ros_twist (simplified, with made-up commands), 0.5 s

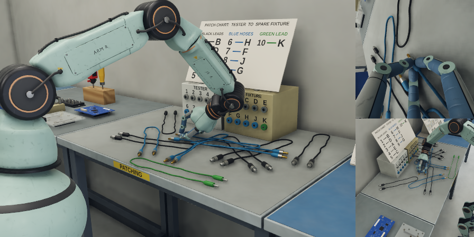R 539 59 14, -8 79 -61, 7 -61 -79, 7, tips 0 -11 147, 11 3 145, -12 4 144. Base. Camera -370 -846 415, 67 69 -26, 71 -70 -4

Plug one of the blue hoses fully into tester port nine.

twist: {linear: {x: 0.001, y: -0.002, z: 0.055}, angular: {x: 0.00, y: 0.00, z: 0.00}}
gripper: {position: 0.000}
thumb: {thumb_x: 0.000, thumb_y: 0.000, thumb_z: 0.000}
index: {index_x: 0.000, index_y: 0.000, index_z: 0.000}
middle: {middle_x: 0.000, middle_y: 0.000, middle_z: 0.000}
cmd_vel: {linear: {x: 0.000, y: 0.000}, angular: {z: 0.000}}
